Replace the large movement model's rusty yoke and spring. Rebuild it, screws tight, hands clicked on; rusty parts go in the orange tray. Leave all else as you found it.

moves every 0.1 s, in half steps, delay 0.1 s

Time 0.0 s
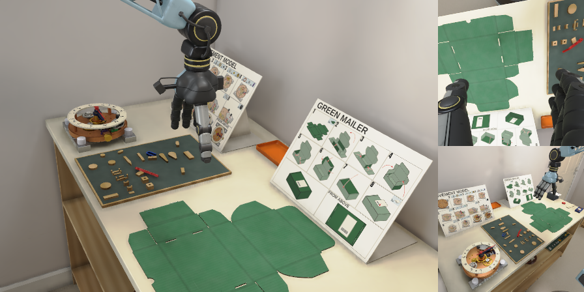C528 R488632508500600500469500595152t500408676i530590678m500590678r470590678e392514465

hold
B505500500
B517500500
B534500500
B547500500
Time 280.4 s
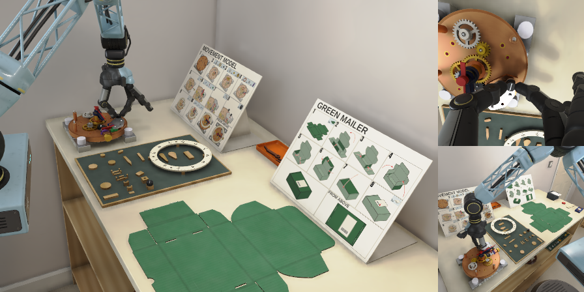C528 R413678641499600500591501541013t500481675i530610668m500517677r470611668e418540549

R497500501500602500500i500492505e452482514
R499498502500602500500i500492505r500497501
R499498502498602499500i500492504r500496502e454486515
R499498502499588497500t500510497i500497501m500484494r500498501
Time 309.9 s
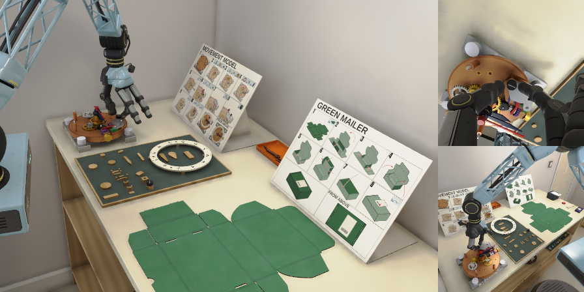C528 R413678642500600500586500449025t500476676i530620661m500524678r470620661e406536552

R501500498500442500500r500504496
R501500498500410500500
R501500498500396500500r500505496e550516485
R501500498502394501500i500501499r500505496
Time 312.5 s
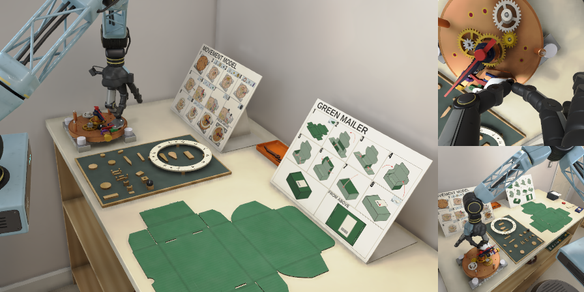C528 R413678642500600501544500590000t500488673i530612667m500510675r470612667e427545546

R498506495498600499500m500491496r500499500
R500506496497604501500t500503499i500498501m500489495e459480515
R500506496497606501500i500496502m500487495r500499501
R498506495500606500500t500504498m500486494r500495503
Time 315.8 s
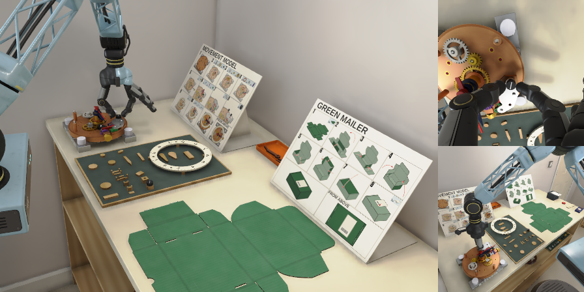C528 R413678641500600500596500529014t500481677i530624657m500518679r470624657e416539549

Rt500504498i500499501m500493497r500499501
Ri500498502m500492496r500498502
R500502500499506502500t500507498i500497503m500489496r500497503
R500500500499538502500i500496504r500496504e490496502
R498500499500576500500t500506498i500495504r500495504
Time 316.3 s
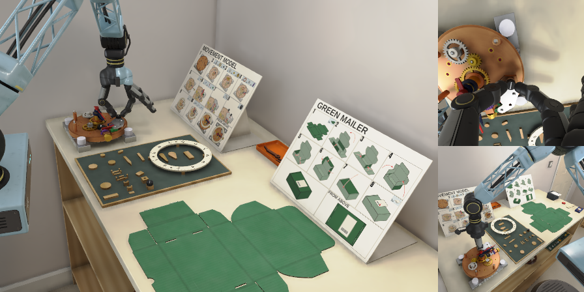C528 R413678641499600500598501519011t500482676i530622659m500516678r470622659e415539549

R498500499501600498500i500494505m500491497r500494505
R498502499500606500500t500505498i500495504r500495504e455486513
R498504499500584500500t500501500i500499501m500496499r500499501
R498504499500546500500t500497501i500503497m500501500r500503497
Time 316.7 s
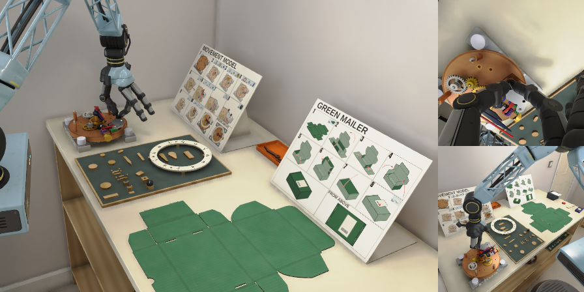C528 R413677642500600500587500452004t500486675i530617664m500513677r470617664e407536551

Ri500504497m500503501r500504497
R498504499t500496501
Rt500496501m500503501
hold
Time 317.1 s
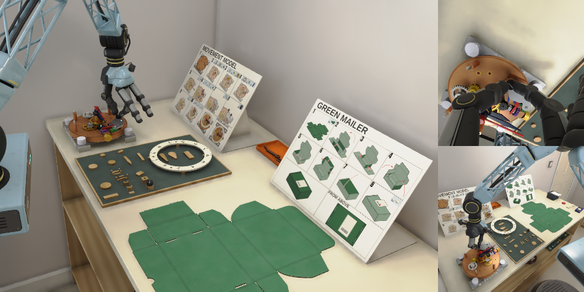C528 R413677642500600501586500449008t500483675i530621660m500514677r470621661e406535552

Rt500494500m500508501
Rt500494500i500502498m500511501r500502498
Ri500503497m500511501r500503497
Rm500504501
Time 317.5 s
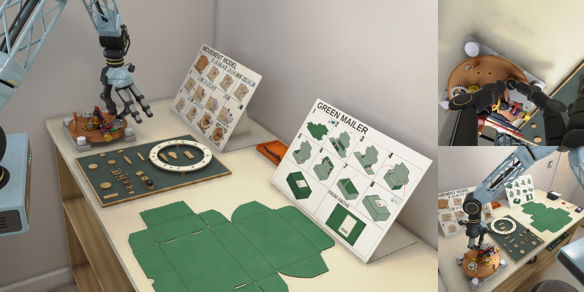C528 R413678642500600500586500450023t500477676i530622659m500524678r470622660e406536552

R502486496t500498500i500503498r500503498
R504466491500498500500m500498500
R512458468500488500500i500501499r500501499
R528468431500476500500
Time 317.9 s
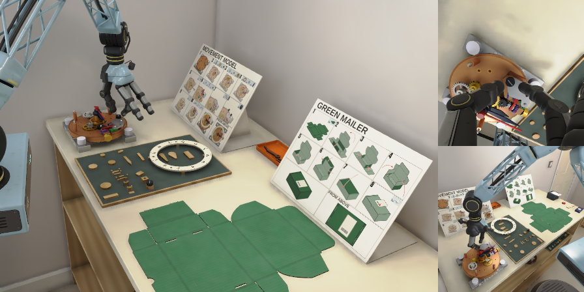C528 R414673639500600500588500452025t500475676i530624657m500524678r470624657e405532548

R542484400498468499500e525460428
R549492388498464499500e527462422
R548498386498462499500e525464424
R547500387498462499500e520466424
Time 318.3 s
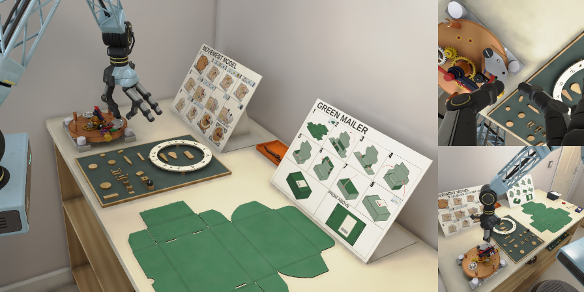C528 R423671618501600500597499475025t500475676i530624657m500523678r470624657e410524533

R546500385498462499500e518468425
R548500386498462499500e514472423
R548500386499462497500e510474423
R548500386499462497500
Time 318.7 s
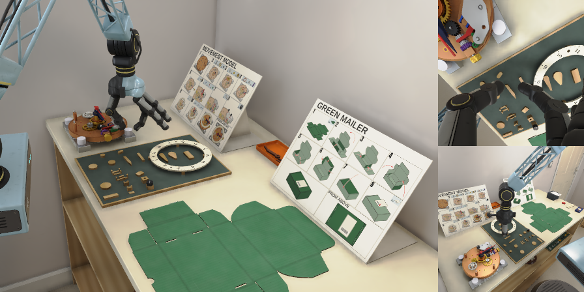C528 R433671596503600501600497502025t500475676i530624657m500523678r470624657e413518517

R548500386498462499500
R547500387498462499500
R547500387498462499500
R546498389501464498500e488478438
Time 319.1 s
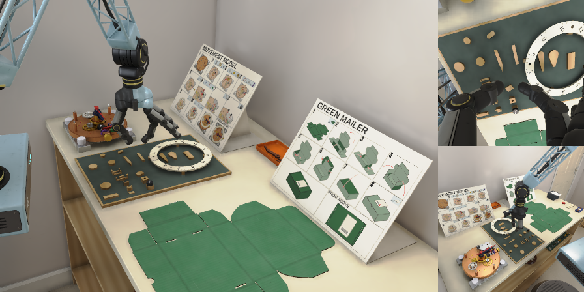C528 R442671573504600501596496529025t500475676i530624657m500523678r470624657e413513502

R547500392501464498500e481480448
R545504393499464497500e487486451
R539516406498468499500e500496461
R529538428498478499500e525508483
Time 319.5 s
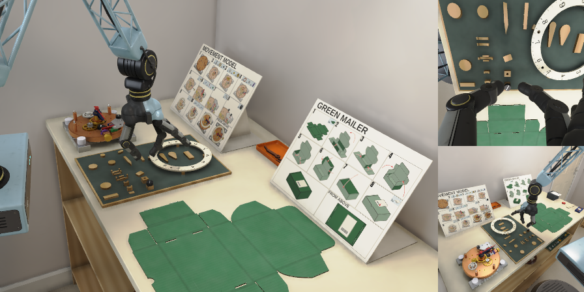C528 R451672552504600503585495552025t500475676i530624657m500523678r470624657e411510491

R518556458500486500500e541520507
R508560482e543524521
R502546495e531520524
Re514510517
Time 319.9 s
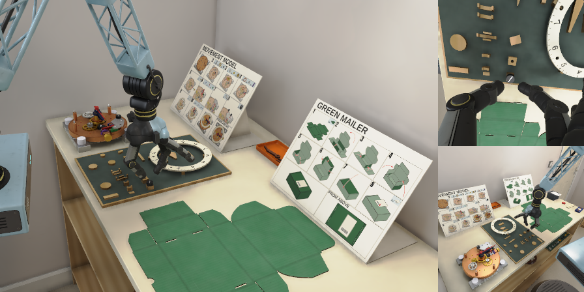C528 R454683546503600503582495557025t500475676i530624657m500523678r470624657e419515494

R499506502
hold
hold
R500500500
hold
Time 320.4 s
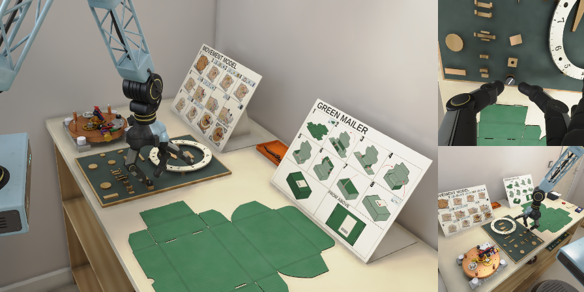C528 R454684546504600503582495557025t500475676i530624657m500523678r470624657e420515495

R498500499
hold
hold
R500500500
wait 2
R500514500
R501528503
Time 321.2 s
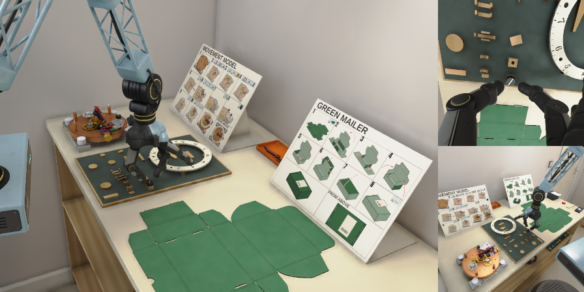C528 R454685546504600503582495557025t500475676i530624657m500523678r470624657e420515495

R501532503
R500522500
R498510499
hold
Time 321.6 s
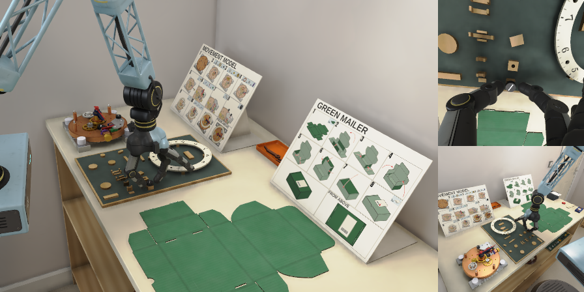C528 R454690546504600503582495557025t500475676i530624657m500523678r470624657e423518499

hold
Rt500501500m500498500
Rt500505500m500495500
hold
Rt500505500m500495500
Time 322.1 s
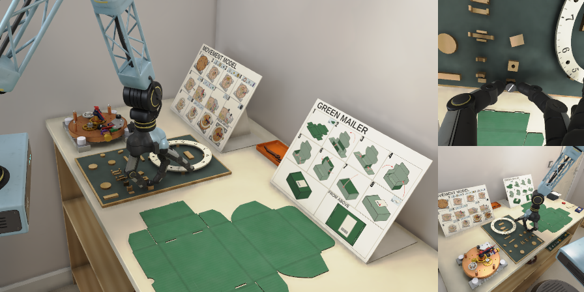C528 R454690546504600503582495557019t500478676i530624657m500520678r470624657e423518499

Rt500502500m500495500
Rt500502499m500496498
Rt500506498i500496504m500490496r500496504
Rt500511496i500493506m500484493r500493506
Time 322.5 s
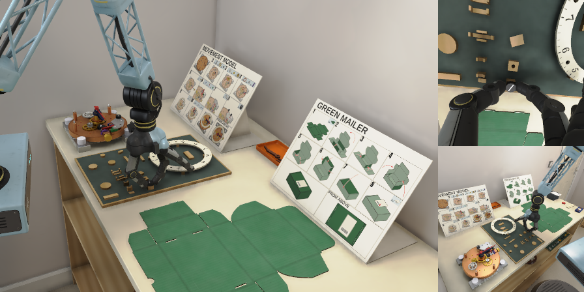C528 R454690546504600503582495557016t500479676i530624657m500518678r470624657e423518499

Rt500512495i500493506m500484493r500493506
Ri500492506m500483494r500492506
Rt500511496i500492506r500492506
Ri500492506r500492506
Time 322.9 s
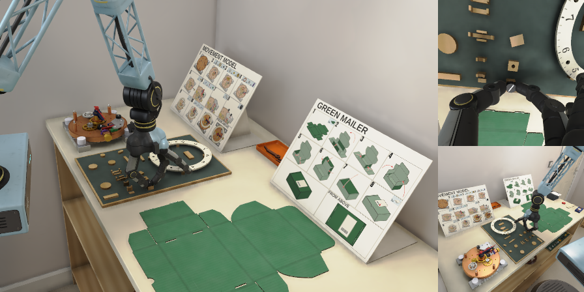C528 R454690546504600503582495557014t500480675i530615665m500518678r470615665e423518499

Ri500492505m500483493r500492505
Ri500492505r500492505
Ri500492505r500492505
Ri500492505r500492505
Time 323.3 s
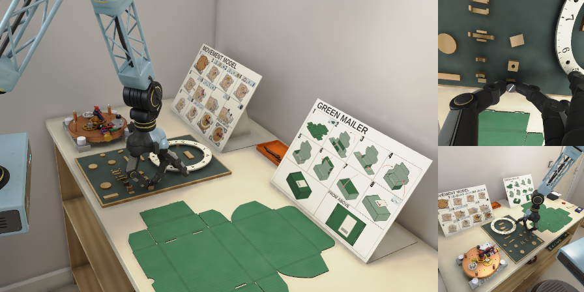C528 R454690546504600503582495557014t500480675i530606671m500517678r470605671e423518499

Ri500492504r500492504
hold
hold
R500498500i500496501r500496501
R500496500
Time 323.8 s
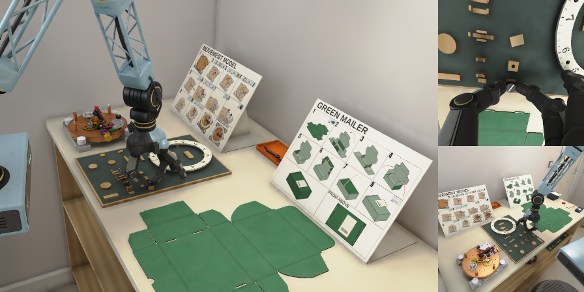C528 R454690546504600503582495557014t500480675i530597675m500517678r470597675e423518499

R500494500
R500492500
R500488500
R500486500
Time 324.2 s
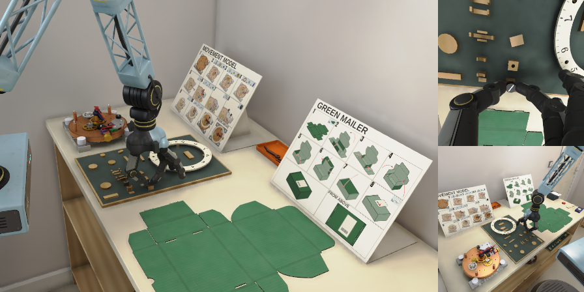C528 R454688546504600503582495557014t500480675i530594676m500517678r470594676e422517498

R500482500
R500486500
hold
R500498500
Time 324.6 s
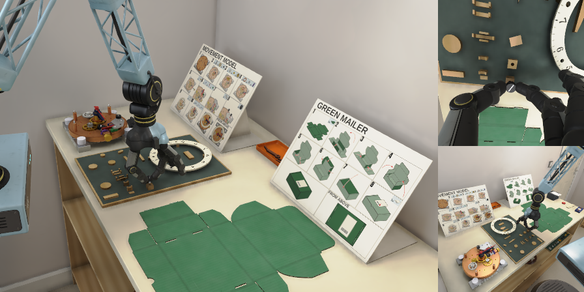C528 R454685546504600503582495557014t500480675i530594676m500517678r470594676e420516496

hold
hold
R500476500500498500500
R498452505500496500500
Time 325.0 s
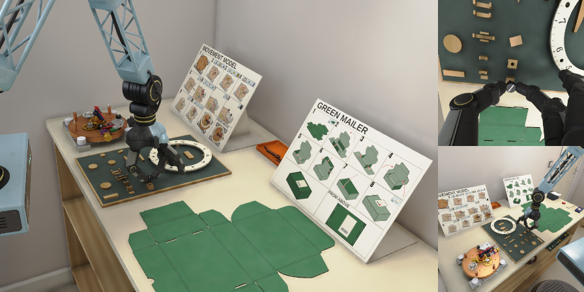C528 R454685547504600503582495557014t500480675i530594676m500517678r470594676e420515495

R489438526500488500500
R478446551500476500500
R468468578500464500500
R458486591500458500500
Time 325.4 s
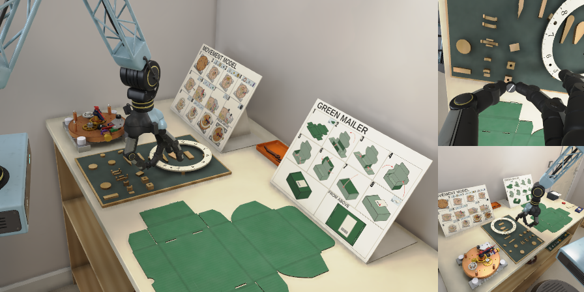C528 R451674553504600503575495566014t500480675i530594676m500517678r470594676e413511493

R456498596500454500500e528518532
R457500599502454501500e531522533
R457500599502452501500
R456500601502452501500
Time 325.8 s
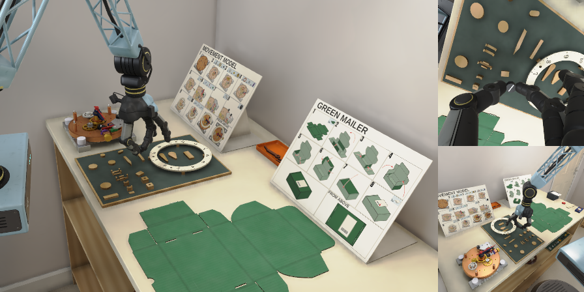C528 R442673573503600504550495586014t500480675i530594676m500517678r470594676e418515501

R456500601502454501500
R457500599501454503500
R455500598502454501500
R457500599504454502500
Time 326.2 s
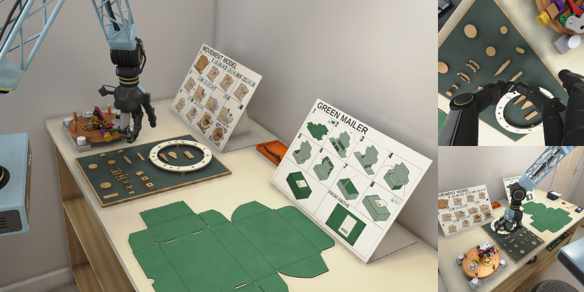C528 R433673593501600505519495598014t500480675i530594676m500517678r470594676e424522511

R456500601504454502500e535542550
R457500599502452501500e535548555
R457500599502454501500e531548559
R456500594502456501500e524548559
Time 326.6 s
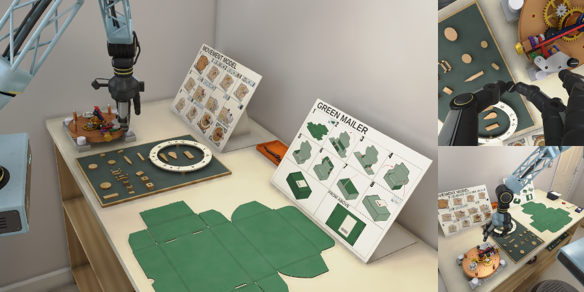C528 R424673613498600506486494599014t500480675i530594676m500517678r470594676e431531522

R466500577502464501500
R475500557502472501500
R486498531
hold
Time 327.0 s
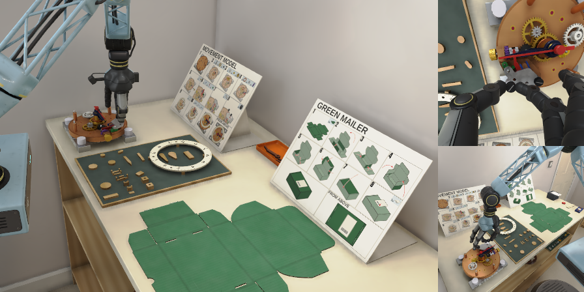C528 R417673628496600505464494593014t500480675i530594676m500517678r470594676e433538531

hold
R501500498
hold
R500504500
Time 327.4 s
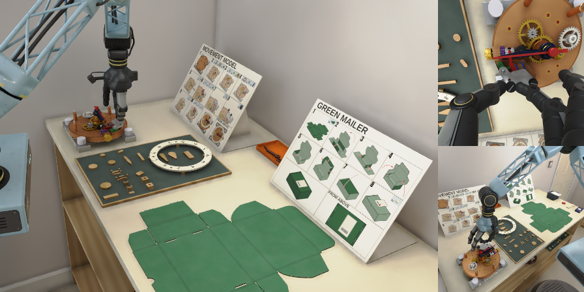C528 R417673628496600506464493593014t500480675i530594676m500517678r470594676e433537530

R501512498501498498500
R502518496
R502520496
R503514499
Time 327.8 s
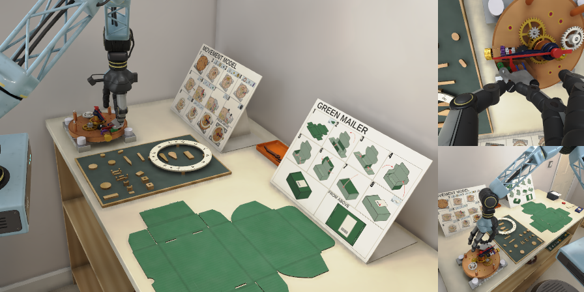C528 R417676628497600506463493593014t500480675i530594676m500517678r470594676e433538532

hold
hold
hold
R501502498
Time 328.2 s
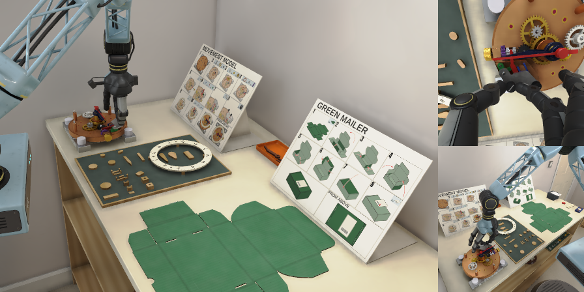C528 R417677628497600506463493593014t500480675i530594676m500517678r470594676e433539532

R500506500
R500508500
R500508500
hold
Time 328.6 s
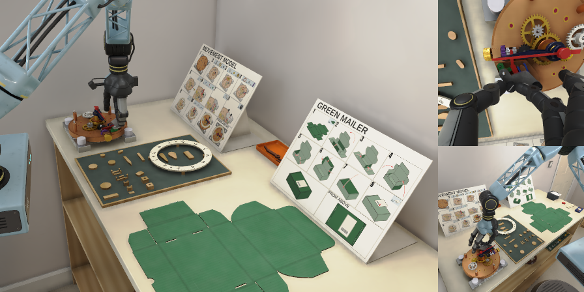C528 R418678628497600506463493593014t500480675i530594676m500517678r470594676e434539533

hold
hold
R498500499
R499502497
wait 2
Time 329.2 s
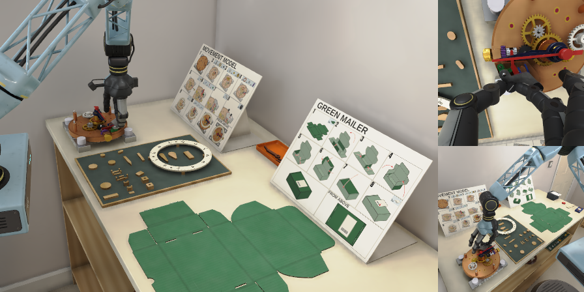C528 R417679628497600506463493593014t500480675i530594676m500518678r470594676e434539533

hold
R500500500t500505498m500491497
Rt500499500m500499500
Rm500501500
hold
Rt500499500m500501500
Ri500502499m500501500r500502499
Rt500497500i500504498m500503500r500504498
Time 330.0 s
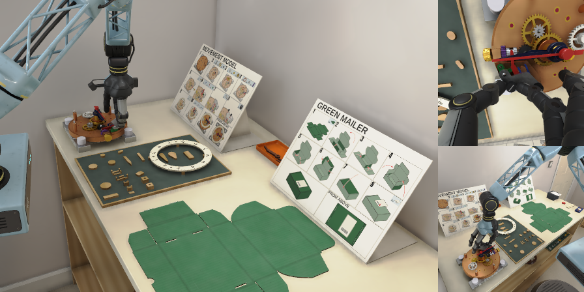C528 R417679628497600506463493593019t500478676i530595676m500520678r470595676e434540533

hold
Rt500499500
Rt500499500i500511494r500511494
Ri500515492r500515492
Ri500518490r500518490
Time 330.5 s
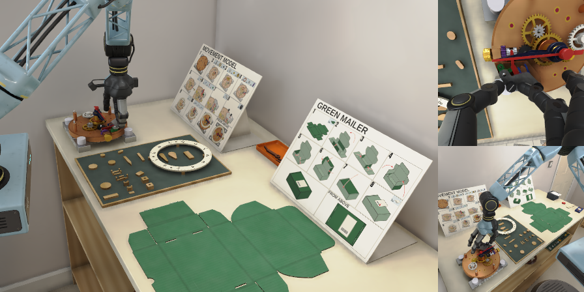C528 R417679628497600506463493593023t500476676i530605670m500522678r470605670e434540533

Ri500512492r500512492
Ri500511491r500512491
Ri500508493r500508493
Ri500507495r500507494
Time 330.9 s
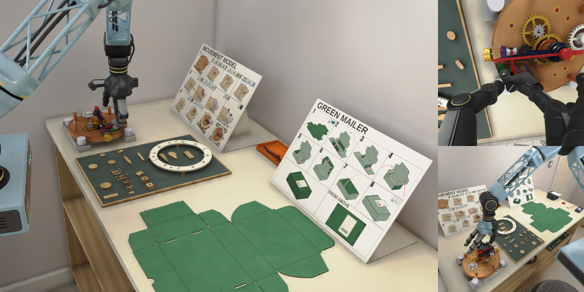C528 R417679628497600506463493593023t500476676i530620660m500522678r470621660e434540533

hold
Ri500502499
R500492500495500496500r500501499
R500486500490508493500
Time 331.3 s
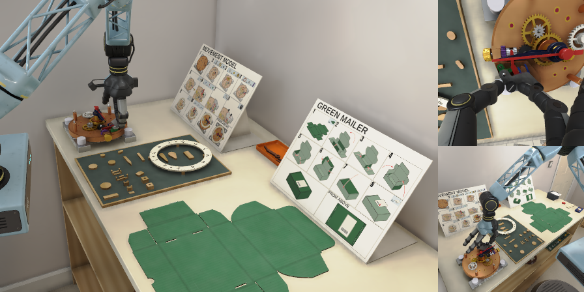C528 R418679628498600505463494593023t500476676i530624657m500522678r470624657e433539533

R497488501489540495500
R501494498495576498500
R501498498500596500500e457476514
R499498497500600500500
